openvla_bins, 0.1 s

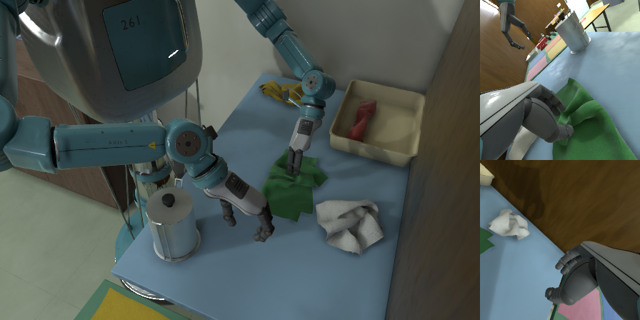R 11 128 715, 0 72 70, 91 29 -30, 41, tips 15 19 124, 21 75 125, 4 75 125. L 155 11 1027, -1 74 67, 34 -63 70, 31, tips 15 -24 124, 21 -70 126, 4 -70 125. Base. Camera 1582, 0 -72 -70

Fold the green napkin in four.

128 128 128 128 128 128 109 128 128 128 128 128 128 128 128 128 133 124 127 128 122 122 61 128 124 127 128 130 127 128 129 127 128 128 128
